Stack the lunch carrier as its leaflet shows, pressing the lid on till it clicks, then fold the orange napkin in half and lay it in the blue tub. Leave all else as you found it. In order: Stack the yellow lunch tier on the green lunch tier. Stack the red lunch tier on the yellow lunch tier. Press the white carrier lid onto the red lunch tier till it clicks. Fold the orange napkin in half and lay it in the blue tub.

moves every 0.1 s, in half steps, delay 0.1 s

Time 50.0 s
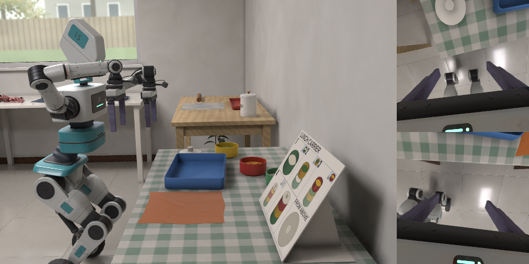C513 R408595677500600500489500401128e338535651 L435606750500600500489500401128e419551823

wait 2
R499500496
R498500489500504497500
R498498483499506496500
R496498480498506494500e479508494
R495500476498508491500e472512492
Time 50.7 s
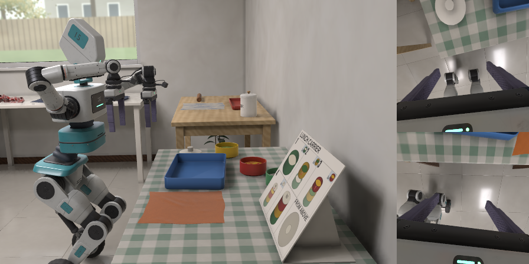C513 R407595674502600499486500401128e336536650 L435607750500600500489500401128e419551823

R494500468499510490500e468520488
R494500466499512490500e470524487
R495504464498512489500e467528486
R495506464499512487500e467532486
R498508467499512487500e468538485
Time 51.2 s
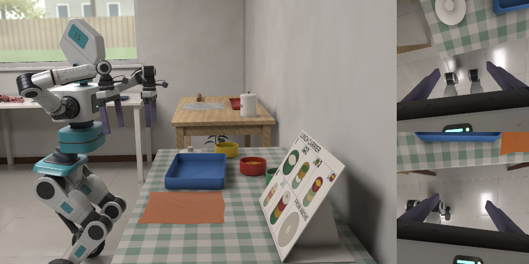C513 R406595664514599498475501403128e326544646 L435606751500600500489500401128e419551823

R499510472501510486500e473544484
R505512475501510486500
R508512479500508484500
R515514487500506484500
R520512493501506483500e498556486
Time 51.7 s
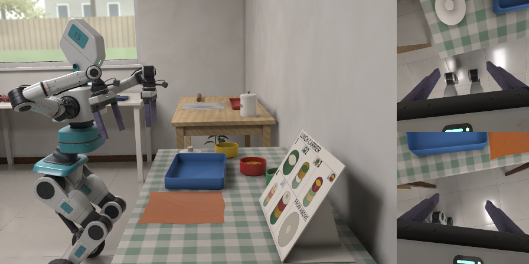C513 R407598658527596497468506405128e321555642 L435606750500600500489500401128e419551823

R527510500501504483500e508558485
R533506508498500483500e515552487
R537502515498498483500e522548489
R541498523497496481500e528546489
R545492527497494481500e537538491
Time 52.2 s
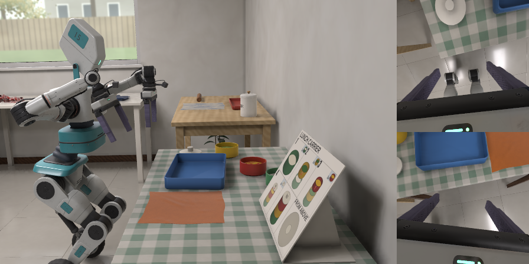C513 R417600661544590496469511405128e325572638 L435607750500600500489500401128e419551823

R547484533494494481500
R547478536494492481500e544526496
R545472540493492480500e541514499 Le500498500
R544468541491492481500e541506501 Le498500501
R541466541491492481500e542502503
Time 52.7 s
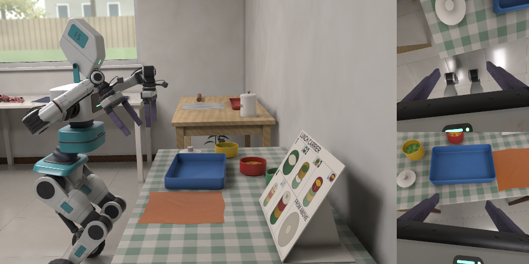C513 R430594671560580495478510403128e337578637 L435607750500600500489500401128e419550823

R534464539490490482500e538498504
R530464537491492484500e534492502 Le500496500
R526466536491492484500e531490505
R522468531491494487500e528490505 Le500508500
R518472527492494488500e522490504
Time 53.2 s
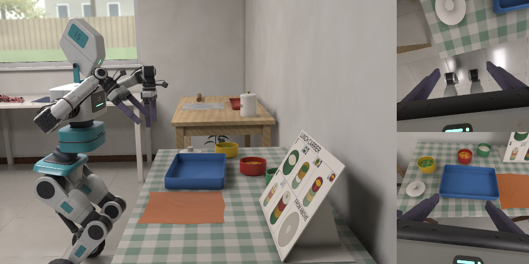C513 R438584681571570492486503401128e347576638 L435606750500600500489500401128e419550823

R514474522494496490500e515490502
R510480518495496491500
R508486515498496494500
R504492507497498497500
R501496502499500498500
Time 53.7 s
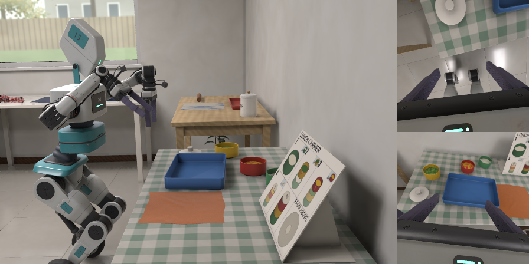C513 R440579685576565492489500401128e351575639 L435606750500600500489500401128e419551823

hold
hold
B499500497
B495500486
R498500501 B490500471
R496500498 L497498497 B485501456
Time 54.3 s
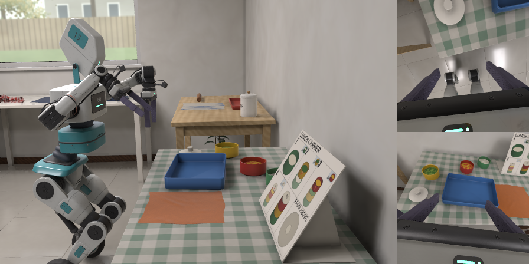C513 R437579683576564490487500401128e343575638 L433607748500600500486500401128e418551819

B481501444
B478501435
R497498500 L499500498 B477501432
B478502432
R500500500 B479502437
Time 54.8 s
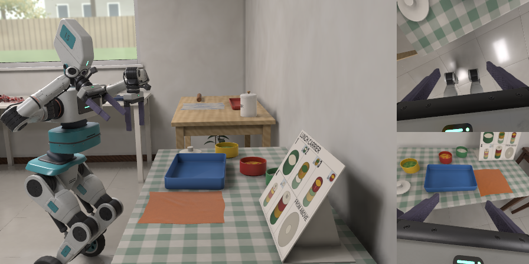C513 R401579662572564473464500407128e298575642 L413606726500600500464500407128e415551798

B482501445
B486500458
R503500500 L501500502 B491500472
R504500502 B496500488
R504500502 L504500502 B504500495
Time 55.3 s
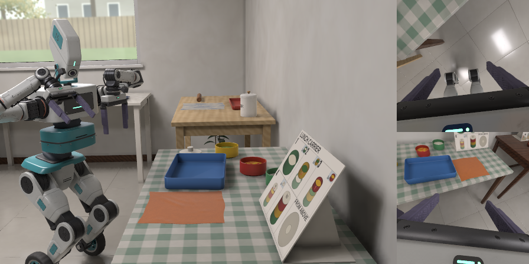C513 R374579654566564462450500414128e274575648 L396606715500600500450500414128e410551788

B513500492
L502502499 B522500483
B531499475
B539499469
R500502497 B546499463
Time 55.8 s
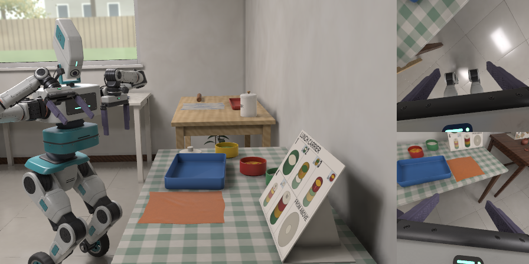C513 R375579646564564458445500416128e275575645 L400606706500600500445500416128e418551778

B553498457
L499500498 B558497453
B562497450
B565497448
B568497446
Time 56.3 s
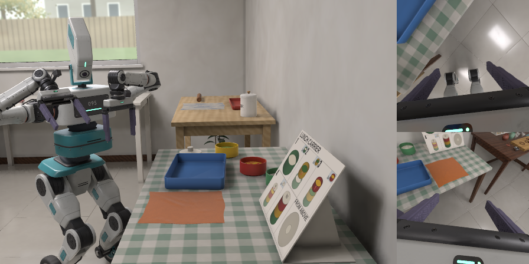C513 R375579617555564447431500428128e277575634 L411606671500600500431500428128e445551734

B568496445
B567496446
B565497448
B561497451
B556498455
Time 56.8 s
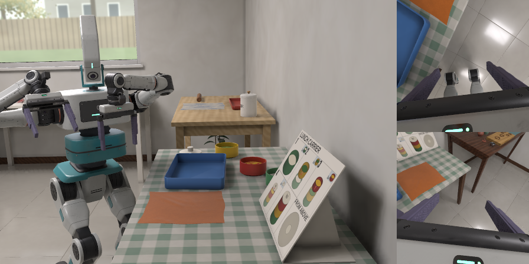C513 R370579584543564437417500444128e276575621 L416606630500600500417500444128e461551686

B551498459
B544498464
L500500500 B537499471
B528500477
R501498502 L501500502 B519500484
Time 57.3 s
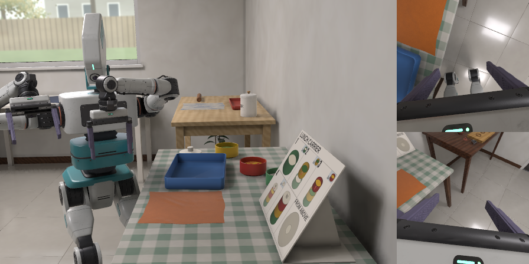C513 R363579565535564432411500455128e275575615 L414607604500600500411500455128e466551658

R501498502 L501500502 B510500492
B503500500
B500500507
B500500514
B502500521
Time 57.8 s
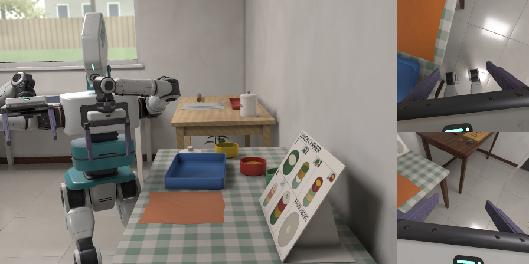C513 R363579561533564431410500456128e277575611 L415607599500600500410500456128e468551652

B503500528
R503500500 L503500500 B503500535
B503500541
B503500547
B504500553
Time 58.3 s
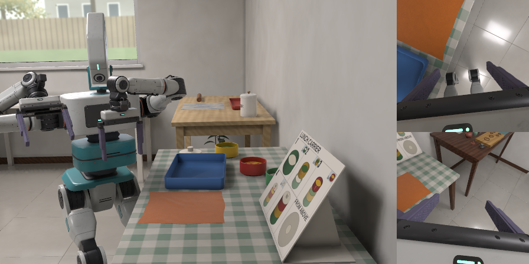C513 R380579559541564435415500447128e288575599 L427607603500600500415500447128e474551661

B504500559
R503500500 B505500564
B505501568
L501500502 B505501572
R500500500 B505500575
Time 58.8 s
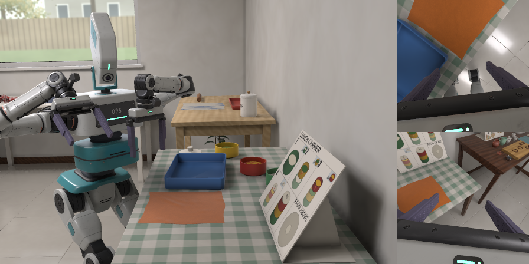C513 R419579561556564448432500427128e324575575 L453607616500600500432500427128e484551687

B505500578
B505500580
B506501582
B506501582
B506500583
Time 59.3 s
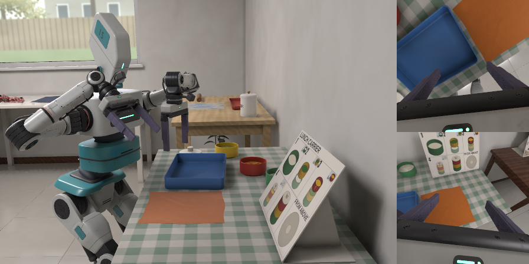C513 R462579577569564467457500410128e367575561 L478607640500600500457500410128e486551717

B506500582
B506500581
B505501580
B505501578
B505500574
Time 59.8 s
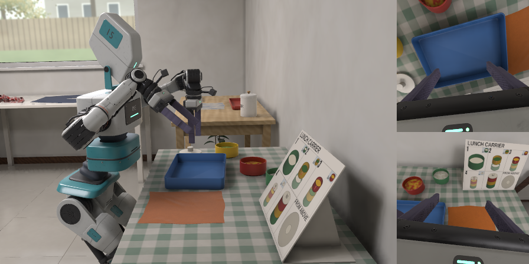C513 R499579606576565490487500401128e413575561 L495607671500600500487500401128e478551746

B505500571
B505500567
B505500562
B504500557
B503501552
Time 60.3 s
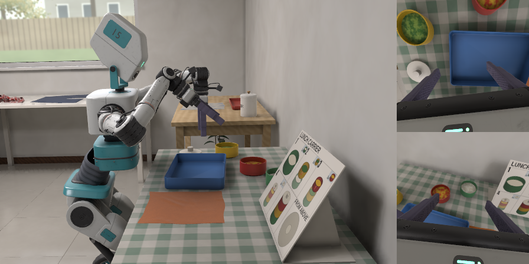C513 R520579634576564508511500401128e443575569 L501607696500600500511500401128e469551764

B503501546
R499500498 B503500540
L500500497 B502500533
B502500526
B501500519
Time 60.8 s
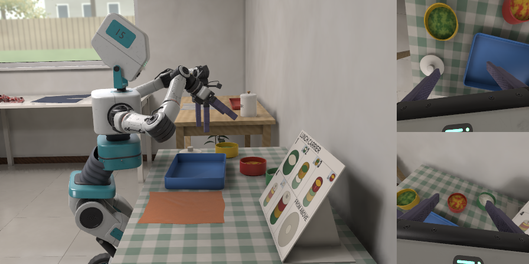C513 R531579658573564522528500404128e468575582 L501607716500600500528500404128e457551777

B501500513
R500500497 L500500497
R499500498
hold
hold
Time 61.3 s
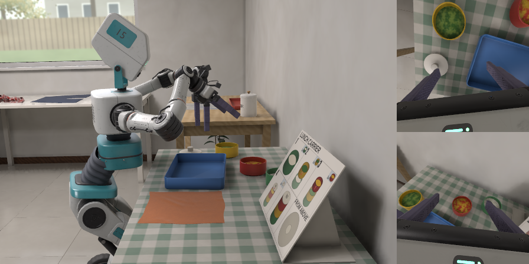C513 R532579663573564524531500405128e470575583 L500607719500600500531500405128e455551779

hold
R501516523498500504500 L484500522
R501532550497500508500 L469500543
R502544572495500512500 L460500561
R502554581495500518500 L456500565
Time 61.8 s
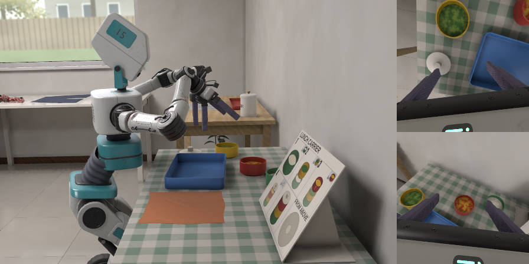C513 R532584670570568523532500405128e479575591 L496607726500600500531500405128e452551788

R501558587495500518500 L452500566
R501556589495500518500 L453500568
R501556589495500518500 L453500568
R500556588495500518500 L453500568e452504563
R500556588493500519500 L453500568e448502559
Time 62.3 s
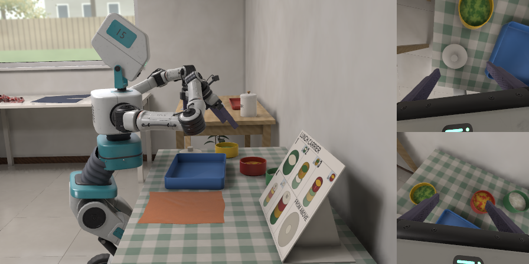C513 R533598692558579519531500405128e493576610 L484607742501600499531499405128e443552804

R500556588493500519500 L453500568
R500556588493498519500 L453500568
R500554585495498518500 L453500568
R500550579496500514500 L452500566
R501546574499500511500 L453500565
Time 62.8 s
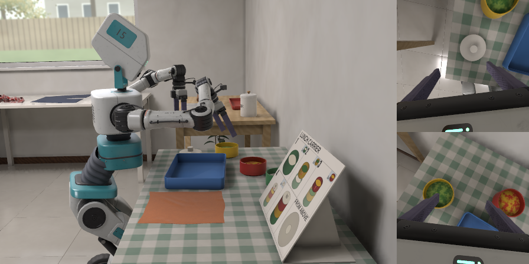C513 R533615718540591513532499405128e501579641 L470607763501600499531499405128e424556823

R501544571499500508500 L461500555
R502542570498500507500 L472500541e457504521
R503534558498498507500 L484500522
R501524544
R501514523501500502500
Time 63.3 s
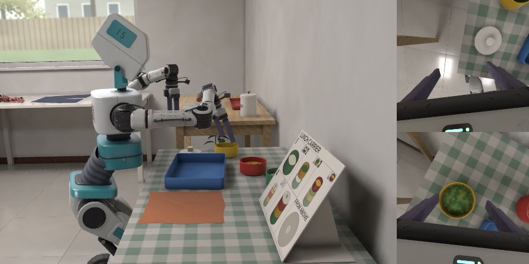C513 R533626736533594510532500405128e500581658 L462607774500600499531499405128e414558829

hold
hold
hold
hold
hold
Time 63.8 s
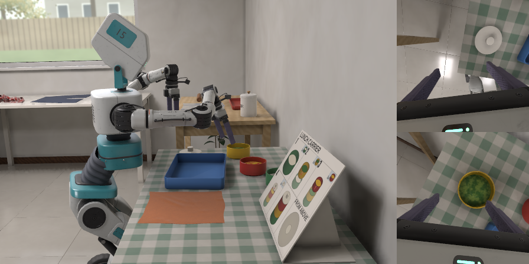C513 R533627738532594511532500405128e500581658 L462607774500600500531500405128e414558829

hold
hold
R518500493
R536500487
R550500481
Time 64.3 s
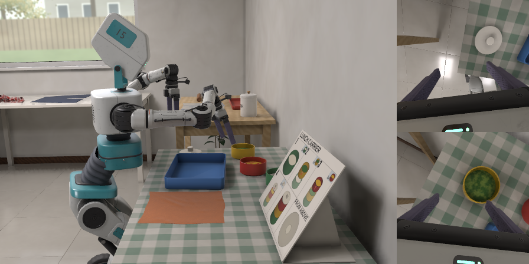C513 R535627737532594511532500405128e500581658 L462607774500600500531500405128e414558829

R554498480
R548498482
R535498488
R518500493
hold
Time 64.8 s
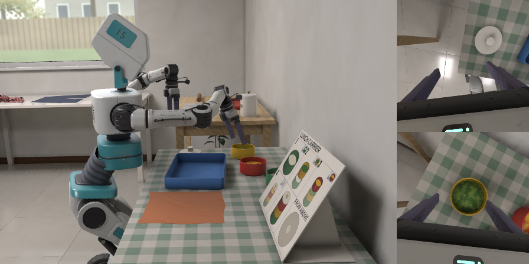C513 R547627732532594511532500405128e500580656 L462607774500600500531500405128e414558829

R500500500
hold
R503500500
R512500495
R522500492
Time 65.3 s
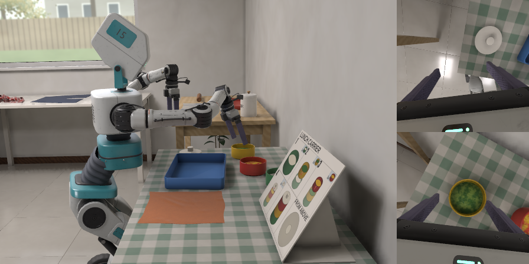C513 R548627732532594511532500405128e500580656 L462607774500600500531500405128e414558829

R526500490
R520500493
R510500496
hold
hold
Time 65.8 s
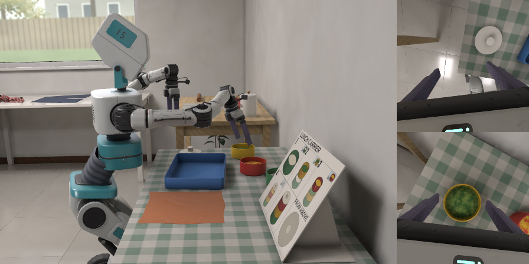C513 R553627730532594511532500405128e500580656 L462607774500600500531500405128e414558829

R500518500
R500538500
R500546500
R500542500
R499540498
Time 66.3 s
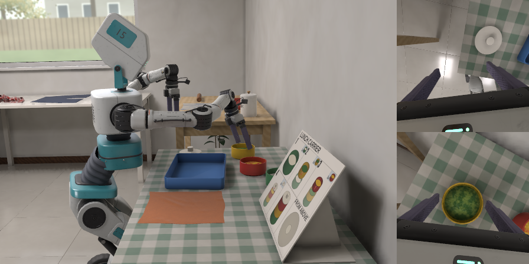C513 R553635730532594511532500405128e500584655 L462607774500600500531500405128e414558829

R500534500
R500520500
hold
hold
R500500500500500500482
hold
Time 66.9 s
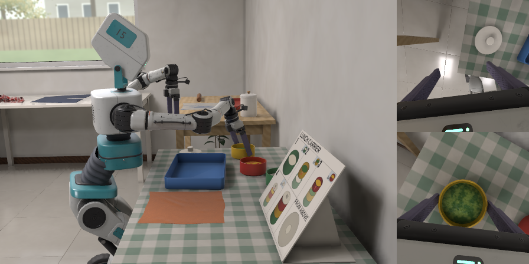C513 R553640730532594511532500405128e500586655 L462607774500600500531500405128e414558829

hold
hold
hold
hold
R500474497500500500493
R502450490
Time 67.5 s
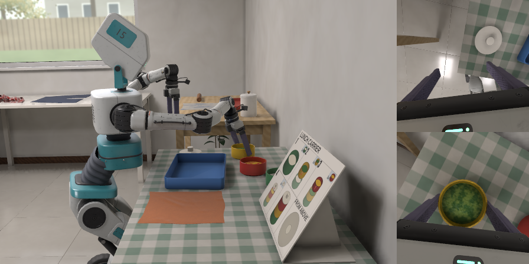C513 R553640730532594511532500405117e500586655 L462607774500600500531500405128e414558829

R508438467500504500500
R515442439500508500500
R521450418500510500500e504484444
R523458411500512500500e500490436
R525462407500512500500e499490438
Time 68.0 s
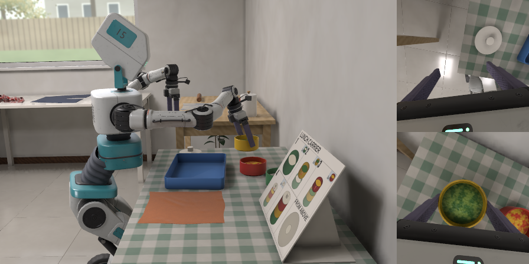C513 R557625713533594509525500403117e501580642 L462607774500600500531500405128e414558829

R523462405500512500500
R522466404500512500500
R524470402500514500500
R525474401498514501500
R525480401497514500500
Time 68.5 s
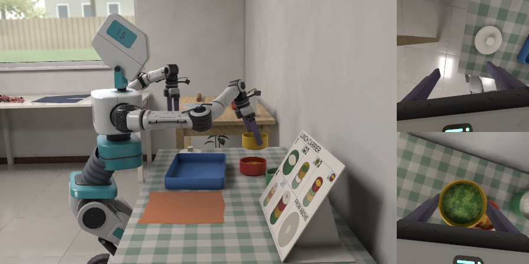C513 R564616686534594505513501401117e498577626 L462607774500600500531500405128e414558829

R525488401499516498500
R524492400500518500500
R524498400500516500500
R525504401500514500500
R523508405500512500500
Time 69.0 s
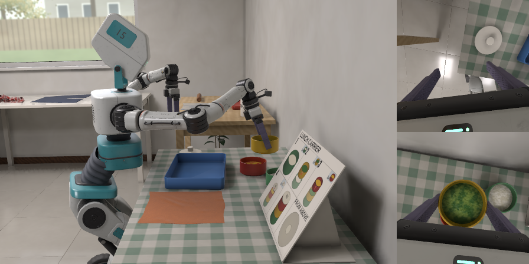C513 R571615658534594500498500400117e494577613 L462607774500600500531500405128e414558829

R522510412500512500500
R518512418499510498500
R518514420499508498500
R519516422500506500500
R521516423500506500500
